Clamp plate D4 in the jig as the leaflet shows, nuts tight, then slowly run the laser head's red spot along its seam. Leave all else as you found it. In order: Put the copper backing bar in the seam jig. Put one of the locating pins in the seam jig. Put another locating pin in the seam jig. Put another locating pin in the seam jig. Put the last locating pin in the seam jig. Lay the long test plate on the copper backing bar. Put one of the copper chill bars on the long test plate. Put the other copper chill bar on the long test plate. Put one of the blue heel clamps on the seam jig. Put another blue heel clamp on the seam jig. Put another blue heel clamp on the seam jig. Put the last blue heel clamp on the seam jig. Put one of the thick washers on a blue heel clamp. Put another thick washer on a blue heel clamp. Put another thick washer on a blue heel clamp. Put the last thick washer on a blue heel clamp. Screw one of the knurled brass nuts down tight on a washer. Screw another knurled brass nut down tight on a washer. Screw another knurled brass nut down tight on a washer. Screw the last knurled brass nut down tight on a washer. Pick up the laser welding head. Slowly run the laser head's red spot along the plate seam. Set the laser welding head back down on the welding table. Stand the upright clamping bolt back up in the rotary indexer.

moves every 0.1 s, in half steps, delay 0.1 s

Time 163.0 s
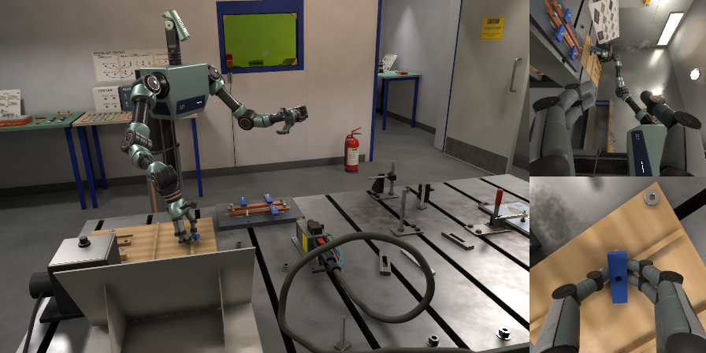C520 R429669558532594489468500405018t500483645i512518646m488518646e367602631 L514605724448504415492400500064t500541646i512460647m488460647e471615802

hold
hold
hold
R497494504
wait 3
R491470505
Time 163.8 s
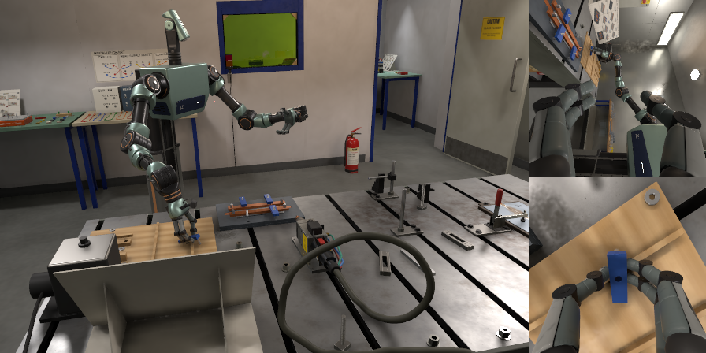C520 R429669559532594489468500405018t500483645i512518646m488518646e366602631 L514605724448504415492400500064t500541646i512460647m488460647e471615802

R483442510502504502500
R480420517507520505500
R492412529515536508500
R534438547517544510500
R574472564517546512500
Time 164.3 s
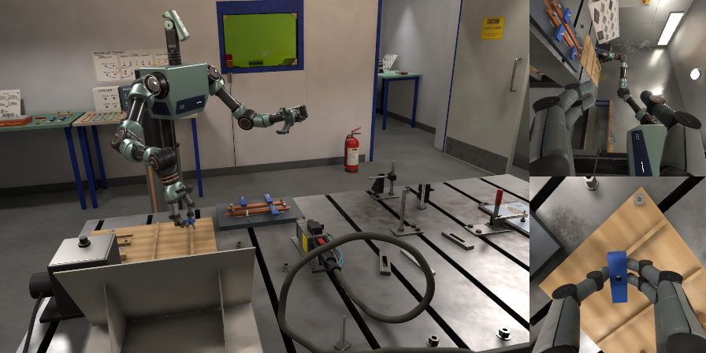C520 R426655562527596490455504411018t500483645i512518646m488518646e358599629 L514605724448504415492400500064t500541646i512460647m488460647e471615802

R597494573517546512500
R601496574515546512500
R597496573511544511500
R597494575510544513500
R593494573508544513500
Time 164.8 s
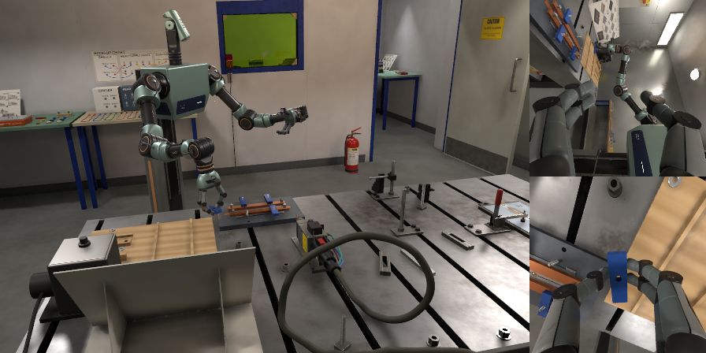C520 R451652581512599495420507441018t500483645i512518646m488518647e382606636 L515605723448504415492400500064t500541646i512460647m488460647e471615802

R595496573508546513500
R594500571506546515500
R584506564504542513500
R558526546503528508500
R527540526499514504500
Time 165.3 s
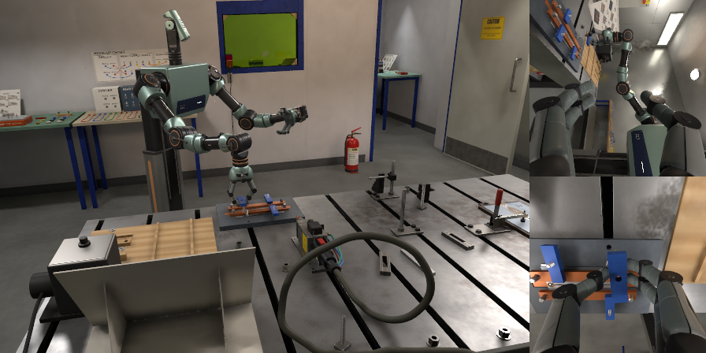C520 R473653598499600499403499475018t500483645i512518646m488518647e410600648 L515605724448504415492400500064t500541646i512460647m488460647e471615802

R507528511
R500506502500500498500
hold
hold
hold
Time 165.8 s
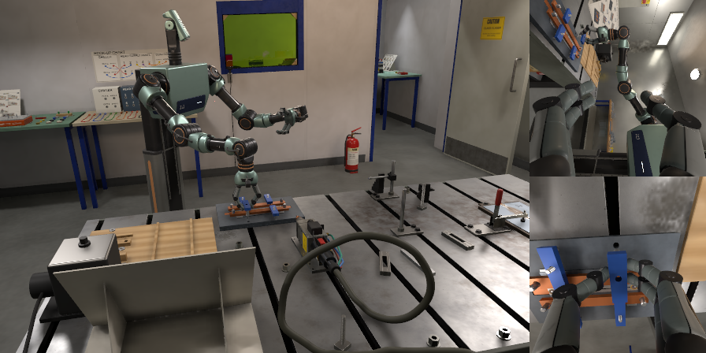C520 R477659601497600499402497481018t500483645i512518646m488518647e415597650 L514605724448504415492400500064t500541646i512460647m488460647e471615802

hold
R496498501
hold
R496498501
hold
hold
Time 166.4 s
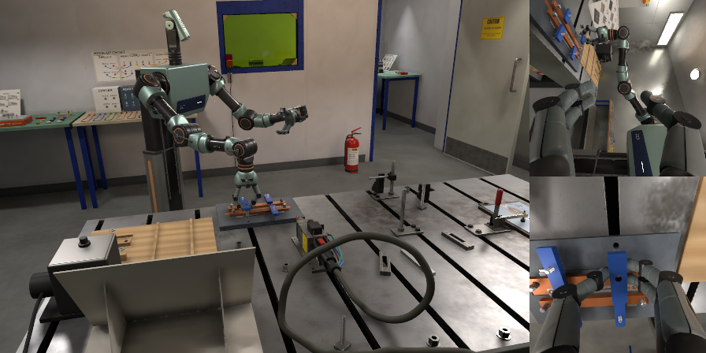C520 R477659601497600499402497480018t500483645i512518646m488518647e415597650 L515605724448504415492400500064t500541646i512460647m488460647e471615802

hold
R499498496502502500500
R501500492
R501500494502502500500
R498502500
R498502502
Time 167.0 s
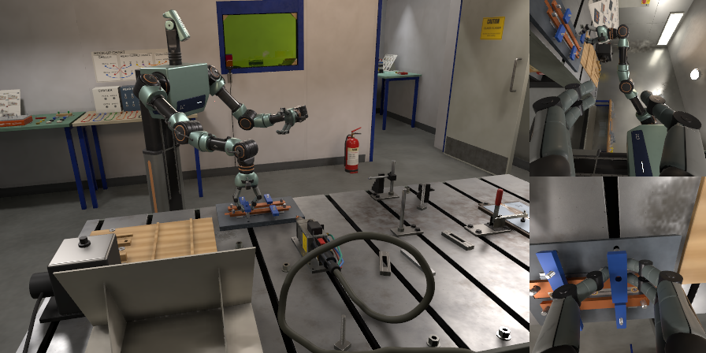C520 R478660600497600501402497482018t500483645i512518646m488518647e417594648 L515605724448504415492400500064t500541646i512460647m488460647e471615802

R497502504
R497502504
R496504503
R498508502502500500500
R496512501504498501500
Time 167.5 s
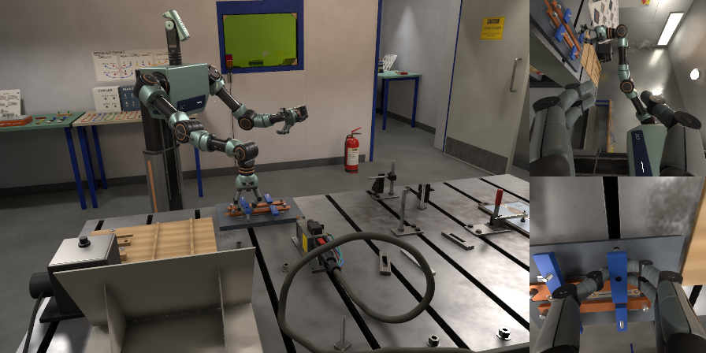C520 R478662600497600501402497482018t500483645i512518646m488518647e417593648 L515605724448504415492400500064t500541646i512460647m488460647e471615802

R496508501502496500500
R496502501500496500500
R497500504500502500500
R496500503500508500500
R496506501498506500500
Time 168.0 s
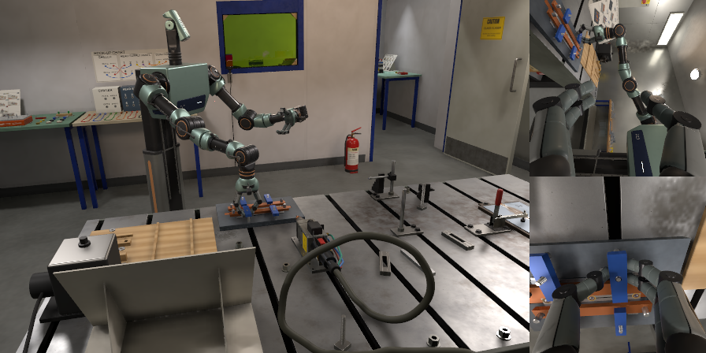C520 R478665600496600503402497480018t500483645i512518646m488518647e419589647 L515605724448504415492400500064t500541646i512460647m488460647e471615802

R496514503496498499500t500522490i500481492m500481492
R496508503
hold
hold
Rt500517493i500486494m500485494
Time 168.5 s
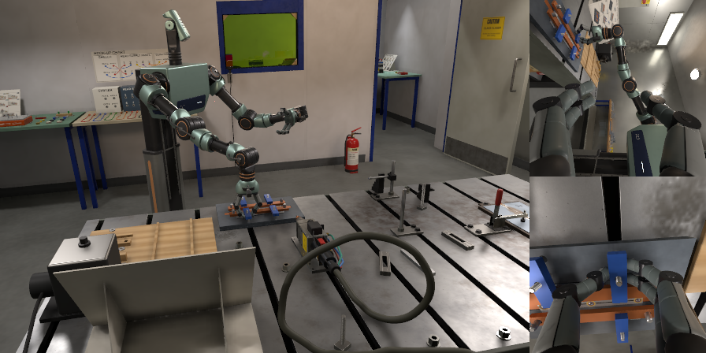C520 R478668600496600501402496481018t500483645i512518646m488518646e419590648 L515605724448504415492400500064t500541646i512460647m488460647e471615802

Rt500506498i500495498m500495498
Rt500499500i500501500m500501500
R496492501t500498500i500502500m500502500
R496474501t500497500i500503500m500503500
R496452503t500496500i500504500m500504500
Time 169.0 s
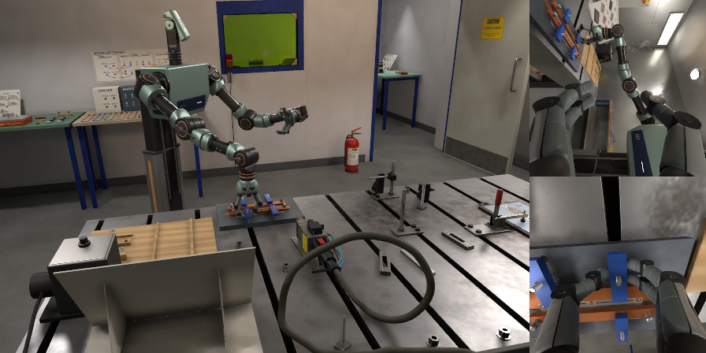C520 R478667599496600501402497482023t500480645i512520647m488520647e419590648 L515605724448504415492400500064t500541646i512460647m488460647e471615802

R495444505t500495500i500505500m500504500
R496446503i500503500
R496466503i500502500
R498488502
R498498502
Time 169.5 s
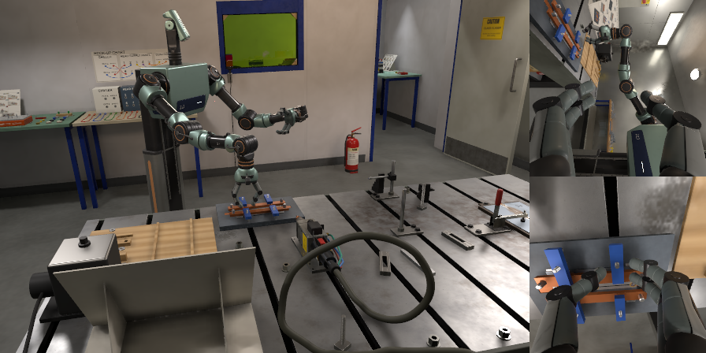C520 R477655600496600501402497482032t500475645i512524647m488524647e416594648 L514605724448504415492400500064t500541646i512460647m488460647e471615802

hold
Rt500499500m500501500
Rt500492503i500507502m500507502
Rt500479505i500523504m500522504
Rt500464503i500535503m500539502
Rt500461499i500542498m500541498
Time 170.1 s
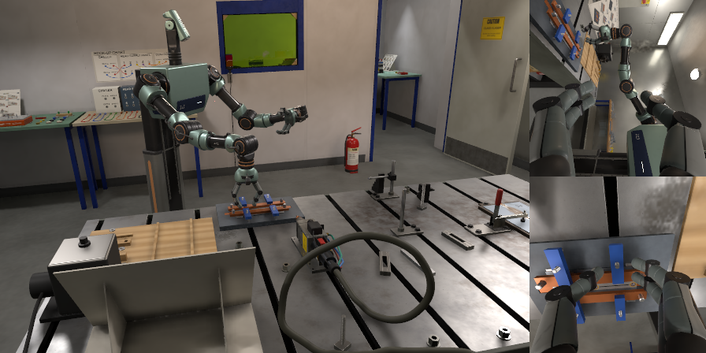C520 R478656600496600501402497482047t500467648i512531649m488531649e416594648 L515605724448504415492400500064t500541646i512460647m488460647e471615802

Rt500469496m500527497
Rt500483496i500518496m500516496
Rt500492497
hold
R490496499t500503499i500497499m500497499
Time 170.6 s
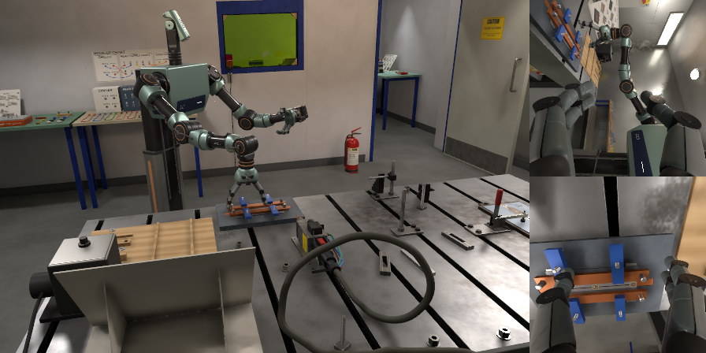C520 R478656600496600501402497482126t500427647i512573647m488571648e416594648 L515605724448504415492400500064t500541646i512460647m488460647e471615802

R456496484500498498500t500512500i500488500m500489500
R415498469500496498500t500512500m500488500
R391500457500496500500t500511500i500489500m500489500
R383498452500494500500t500507500i500489500m500489500
R383498452500494498500t500505500i500489500m500489500
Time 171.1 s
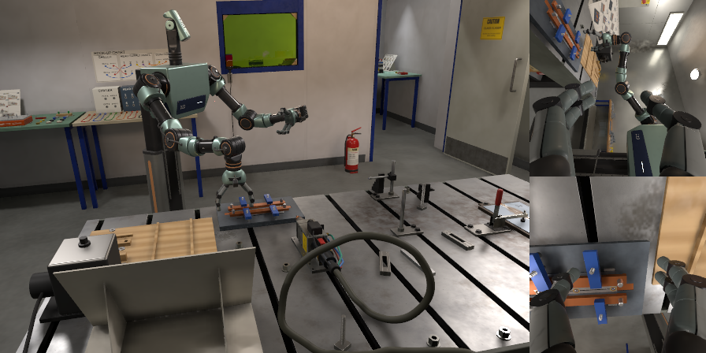C520 R463655594497600500402497479106t500438646i512561647m488561647e403603644 L515605724448504415492400500064t500541646i512460647m488460647e471615802

R385498455500494498500t500505500i500489500m500489500
R383498454500494500500t500506500i500489500m500489499
R383498454500494500500t500507499i500489495m500489494
R383498452t500508500i500489491m500488490
R385498455502496498500t500509499i500487485m500487485
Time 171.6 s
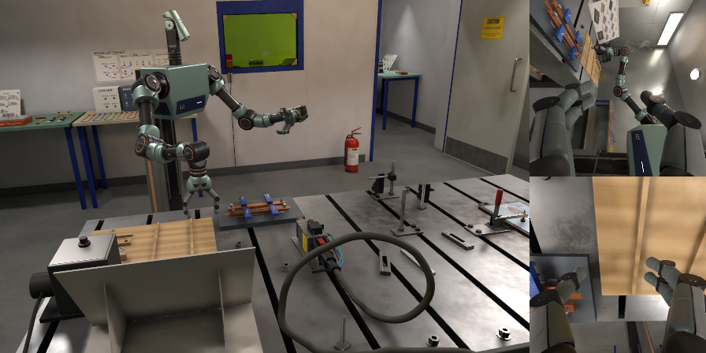C520 R432655580498600500404498474081t500447646i512545646m488544646e375606635 L515605724448504415492400500064t500541646i512460647m488460647e471615802

R385498455500494498500t500509496i500489488m500489489
R385496455500494500500t500509492i500489492m500490493
R387496455500494500500t500509489i500495497m500497498
R383496454500494500500t500512487m500495499
R385498456500494498500t500510491i500497500
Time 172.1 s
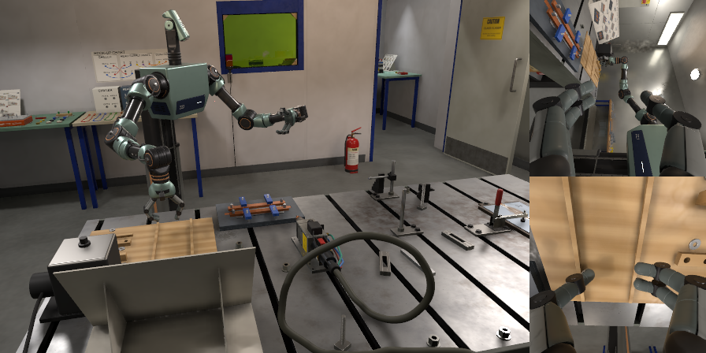C520 R402655567499600500405499469050t500461639i512528631m488528631e350595627 L514605724448504415492400500064t500541646i512460647m488460647e471615802

R383498454t500508495i500497500
R387502455498496500500t500506499
R395508458498494500500t500498503i500497499m500497499
R425528472t500502500i500499500m500499500
R461542489t500502499
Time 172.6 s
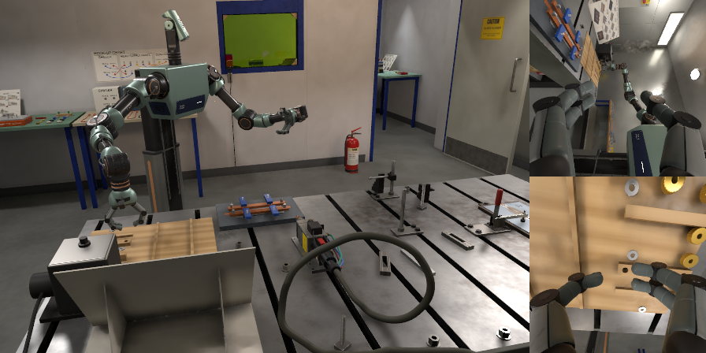C520 R372657554500600500407500464035t500472630i512525631m488524630e338582624 L514605724448504415492400500064t500541646i512460647m488460647e471615802

R486534498m500501500
Rm500501500
R499498504
hold
R499502504
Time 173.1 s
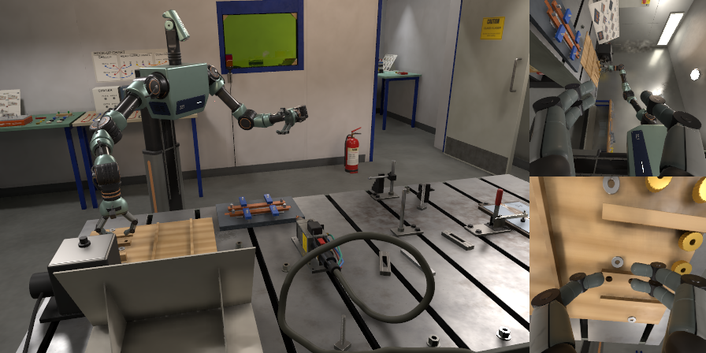C520 R367663552500600500407500464033t500474629i512524631m488524630e341586625 L515605723448504415492400500064t500541646i512460647m488460647e471615802

R499526506
R499552508
R499560506
R499554504500498500500
R499528504
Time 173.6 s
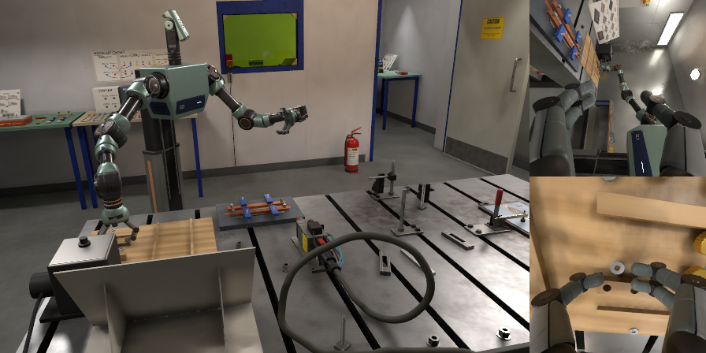C520 R367673553500600500407500464033t500474629i512524631m488524630e346591626 L514605723448504415492400500064t500541646i512460647m488460647e471615802

R499508504
Ri500501500
hold
Rt500504500i500496500m500496500
Rt500505500
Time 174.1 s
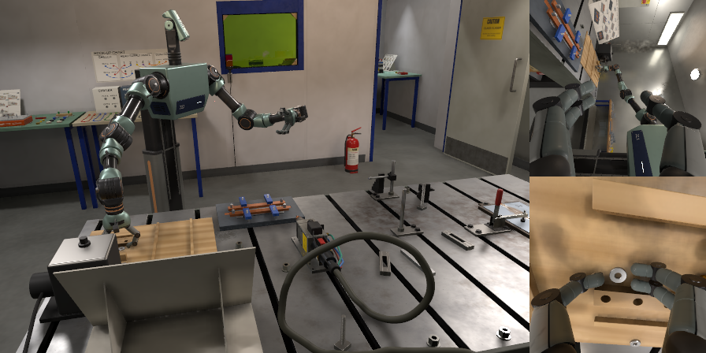C520 R367677553500600500407500463033t500475629i512524630m488524630e349593626 L514605724448504415492400500064t500541646i512460647m488460647e471615802

Rm500495500
Rt500503500i500496500m500495500
Rt500502500i500496500m500496500
Rt500502500i500496500m500496500
Rt500503500i500496500m500496500
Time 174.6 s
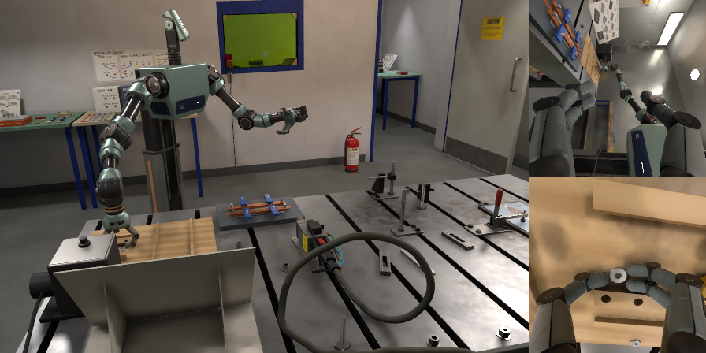C520 R367677553500600500407500463021t500480629i512518630m488518630e349593626 L514605724448504415492400500064t500541646i512460647m488460647e471615802

Rt500503501i500496501m500496501
Rt500504501i500496501m500496501
Rt500504500i500496500m500495500
Rt500499500i500499500m500495500
Rt500501499i500498499m500498499
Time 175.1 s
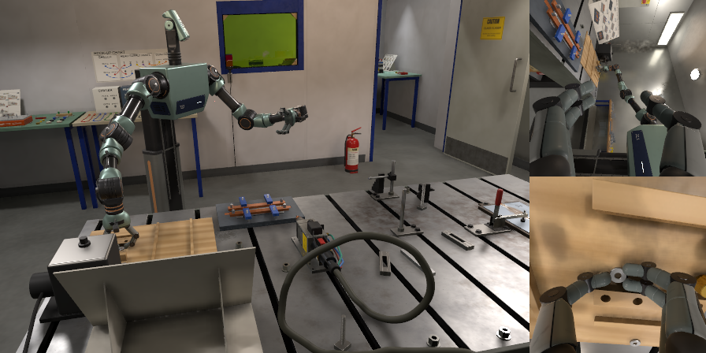C520 R367676553500600500407500463014t500483630i512514631m488514631e349593626 L514605724448504415492400500064t500541646i512460647m488460647e471615802

Rt500503498i500497498m500498498
hold
Ri500497499m500498499
Rt500504499m500497499
hold
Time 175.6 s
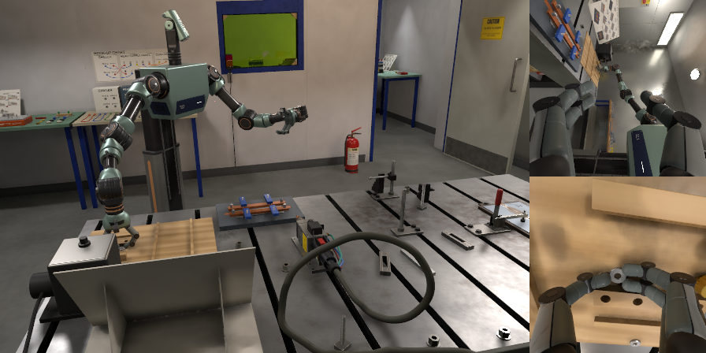C520 R367677553500600500407500463013t500483629i512513630m488513631e349593626 L514605724448504415492400500064t500541646i512460647m488460647e471615802

hold
R500468502
R499436504500498500500
R503406506500490500500
R518396517500484498500
R555422540502480498500
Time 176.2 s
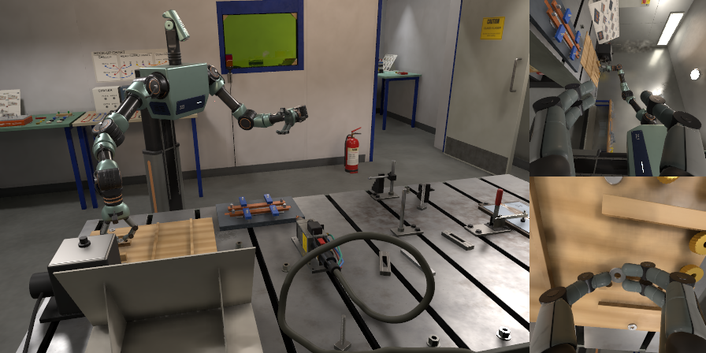C520 R368668553499600500408500462013t500483630i512513631m488513631e341587626 L514605723448504415492400500064t500541646i512460647m488460647e471615802

R588464564502480498500
R605488574502480498500
R605496572502480498500
R604498570502482498500
R607496573502482498500
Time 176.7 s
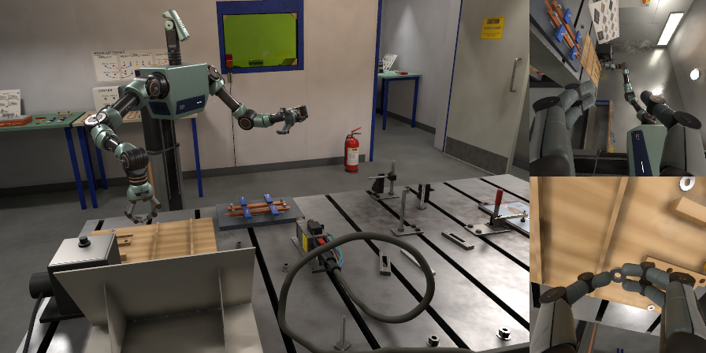C520 R387656566500600501416500446012t500483630i512513631m488513631e336584626 L515605724448504415492400500064t500541646i512460647m488460647e471615802

R607496575502480498500
R605498572502480498500
R605498572502482498500
R605498572502482498500
R603498572500482498500
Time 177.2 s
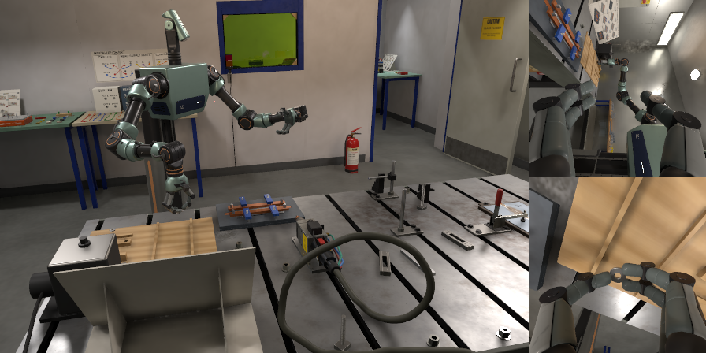C520 R418656587501600503428503431012t500483630i512513631m488513631e353603633 L514605724448504415492400500064t500541646i512460647m488460647e471615802

R605498572500482498500
R605498572500482500500
R605498572502480500500
R607498575502480498500
R605498574500482498500
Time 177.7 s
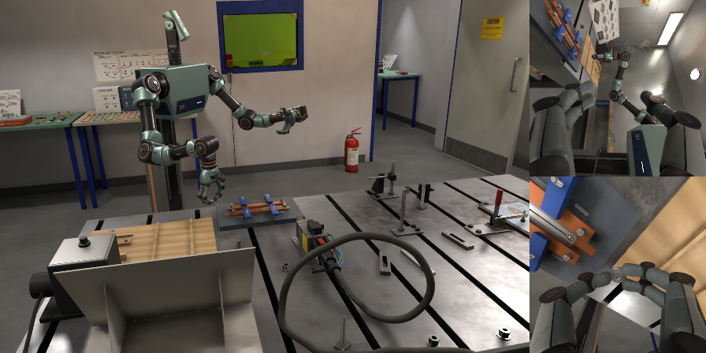C520 R446656606501600504441504420012t500483630i512513631m488513631e381615646 L514605724448504415492400500064t500541646i512460647m488460647e471615802

R604498570500482498500
R604498570500482498500
R604498570500482498500
R602498570500482498500
R604498570501482496500
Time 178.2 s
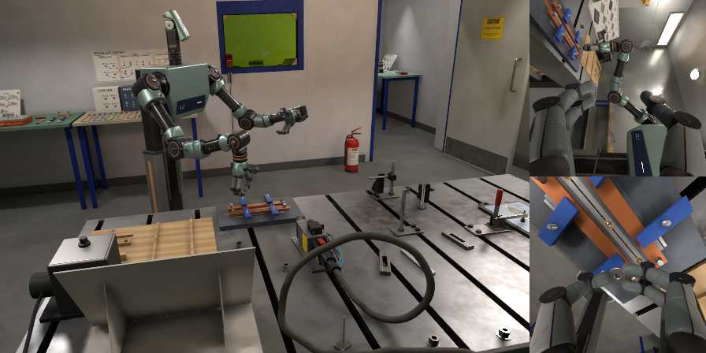C520 R475656626501600506455506411012t500483630i512513631m488513631e407613662 L515605724448504415492400500064t500541646i512460647m488460647e471615802

R600504570501482496500
R570524550500486498500
R538542529500492498500
R513534512
hold
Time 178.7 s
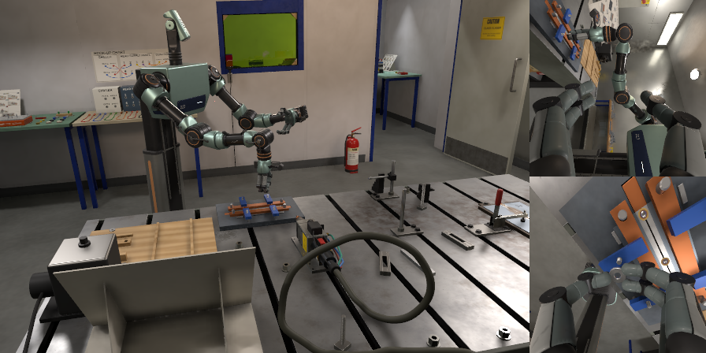C520 R497661640501600507468507405012t500483630i512513631m488513631e423603670 L515605724448504415492400500064t500541646i512460647m488460647e471615802

hold
R496498499
hold
hold
R499500494
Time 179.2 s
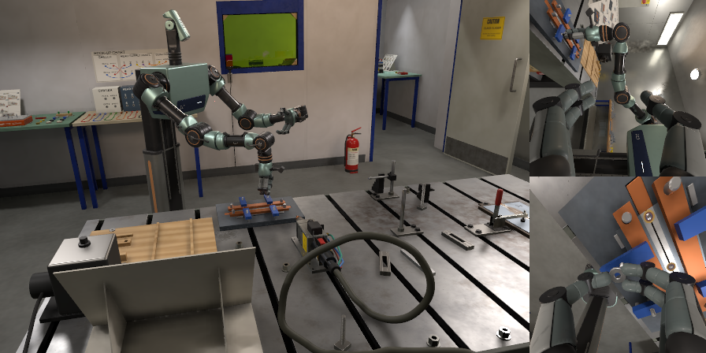C520 R497663641502600507468507405012t500483630i512513631m488513631e423603670 L515605724448504415492400500064t500541646i512460647m488460647e471615802

R500502488502500502500
R499502490
R498502498
R496504501
R496504501
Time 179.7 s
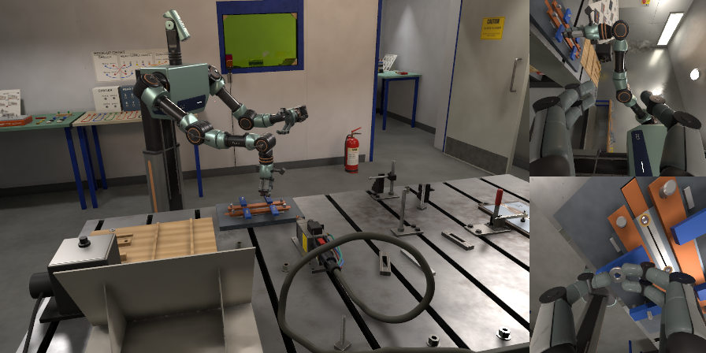C520 R498664639501600507468507406012t500483630i512513631m488513631e425600668 L515605724448504415492400500064t500541646i512460647m488460647e471615802

R496504501
R498506500
R496512499t500504497m500498499
R496512499
R496508501
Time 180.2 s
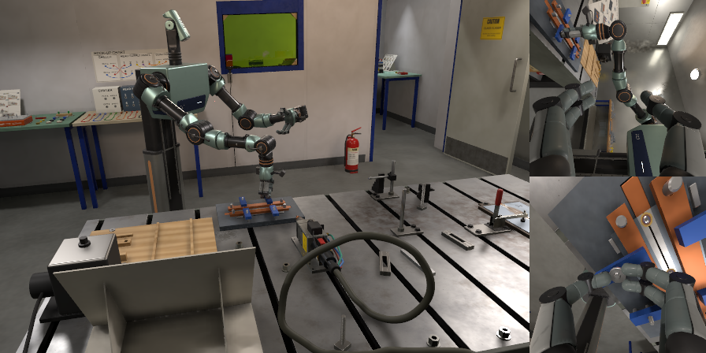C520 R498666639501600507468507406012t500483630i512513631m488513631e425600668 L515605724448504415492400500064t500541646i512460647m488460647e471615802

hold
hold
Rt500502499i500499500m500499500
Rt500500501i500499500m500499500
Rt500498500i500502500m500502500
R498494502t500497500i500503500m500503500
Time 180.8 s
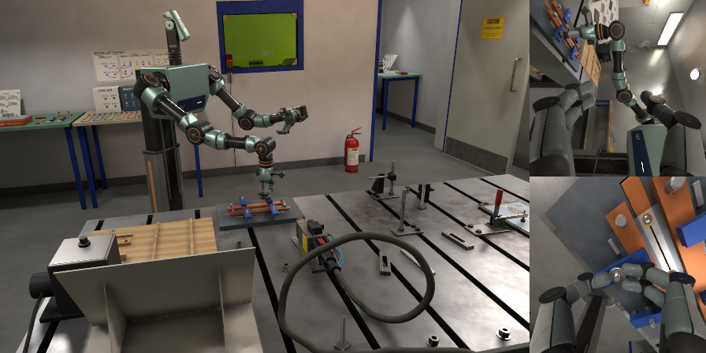C520 R498667639501600507468507406013t500483630i512513631m488513631e425600668 L515605724448504415492400500064t500541646i512460647m488460647e471615802

R498476502t500495500i500505500m500505500
R496454499t500492500i500509500m500509500
R496444499i500509500m500509500
R496448501
R498466502i500504500
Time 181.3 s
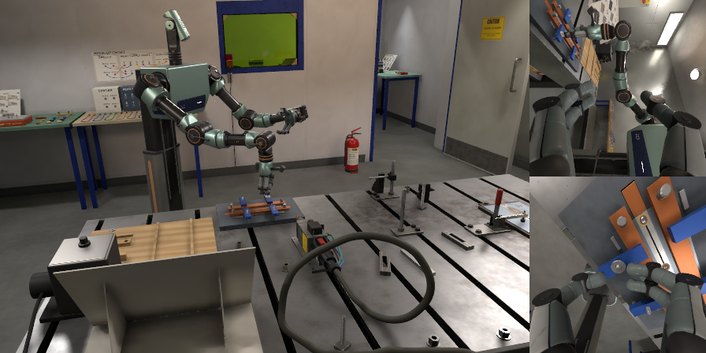C520 R498661639501600507468507406025t500477630i512519631m488519631e424600669 L515605724448504415492400500064t500541646i512460647m488460647e471615802

hold
hold
Rt500501500
B500501499
B500504491
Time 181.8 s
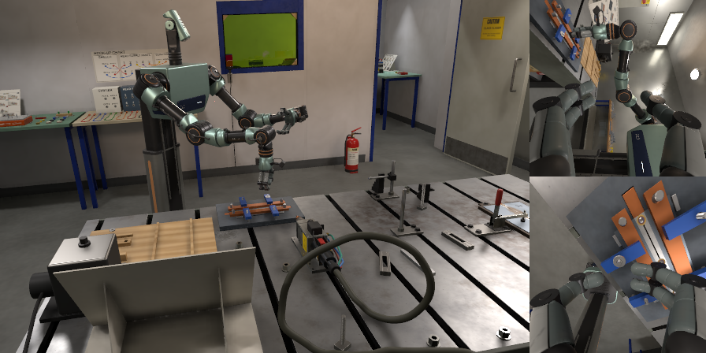C520 R498656639501600507468507406033t500474630i512524631m488524631e425600669 L515605724448504415492400500064t500541646i512460647m488460647e471615802

B500510476
B500518458
B500524445
B500528436
B501529433
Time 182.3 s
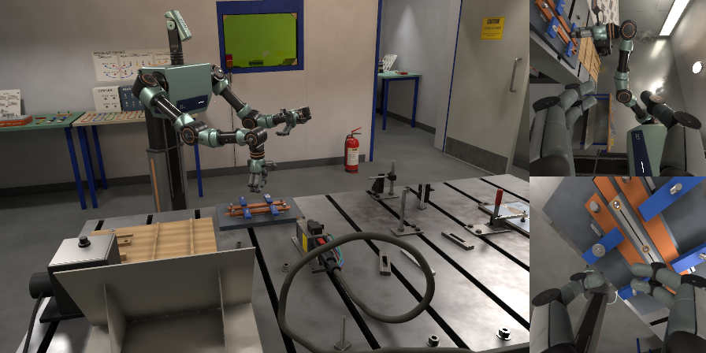C520 R487656632502600507458507410032t500475630i512524631m488524631e418600670 L513605714439504421492400501064t500541646i512460647m488460647e479615797

B501528434
B501525441
B500520453
B500513469
B500505487
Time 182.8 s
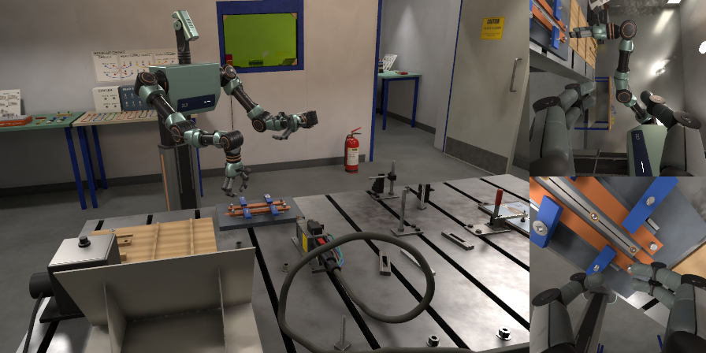C520 R465656623503600507439507421032t500475630i512524631m488524631e405600674 L509605697423504436493400503064t500541646i512460647m488460647e493615785

hold
hold
hold
hold
hold
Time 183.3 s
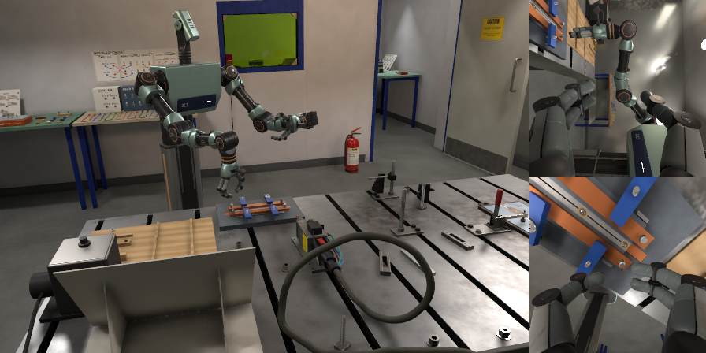C520 R462656622504600507437507423032t500475630i512524631m488524631e404600675 L508605695422504438493400503064t500541646i512460647m488460647e494615784

R455498490500504500500
R408498478498508502500
R381500470498510502500
R379498468500508500500
R377498468500510502500
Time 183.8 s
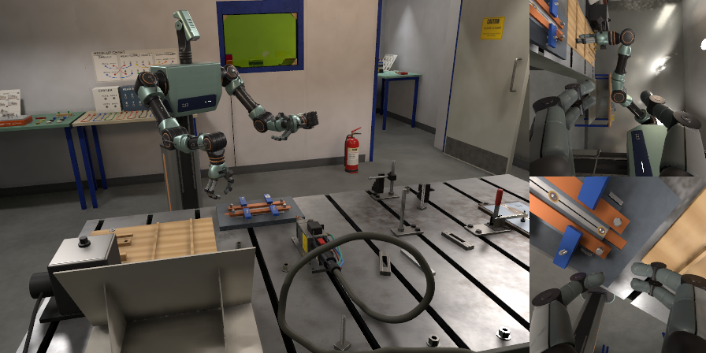C520 R451656619503600505434506425032t500475630i512524631m488524631e394608675 L508605696422504438493400503064t500541646i512460647m488460647e494615784

R379498468500510502500
R377498468498510502500
R379498468498510502500
R379498470500510502500
R381498470500510502500
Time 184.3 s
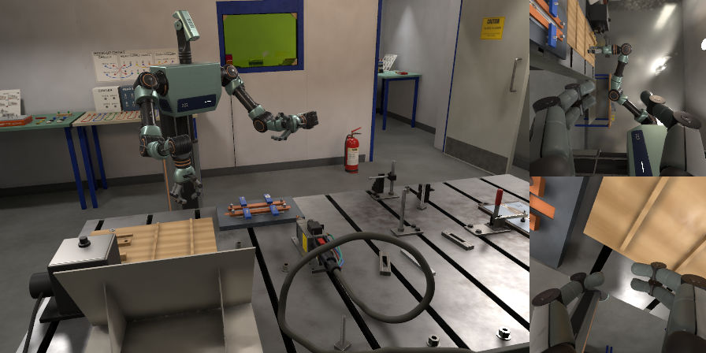C520 R418656609503600504428504431032t500475630i512524631m488524631e368614669 L508605695422504438493400503064t500541646i512460647m488460647e494615784

R377498468498510502500
R377498468498510502500
R379498468498510502500
R379498470498510502500
R377498470498510502500
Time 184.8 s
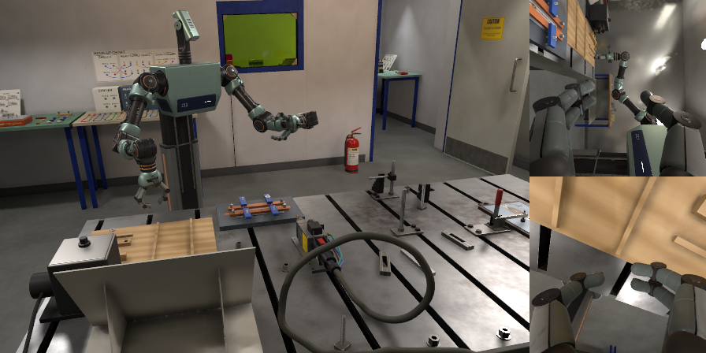C520 R383656599501600502421502439032t500475630i512524631m488524631e340609665 L508605695422504438493400503064t500541646i512460647m488460647e494615784

R381498470498510502500
R385502471498510502500
R391510471498510502500
R424530482
R459544493
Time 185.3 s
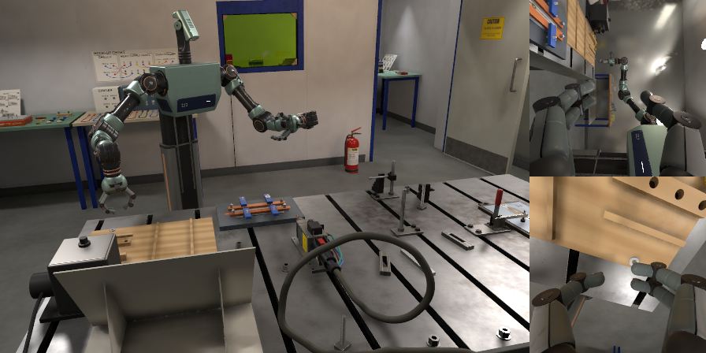C520 R352657590500600500416500446032t500475630i512524631m488524631e320596663 L507605695422504438493400503064t500541646i512460647m488460647e494615784

R488532500500502500500
R498510502
hold
hold
R495526505
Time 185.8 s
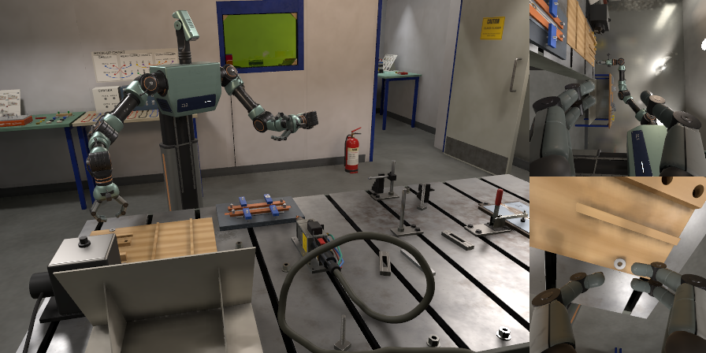C520 R347663589500600500415501448032t500475630i512524631m488524631e321597664 L508605695422504438493400503064t500541646i512460647m488460647e494615784

R491554507498500502500
R493562509
R495552505
R497530504
R499508504
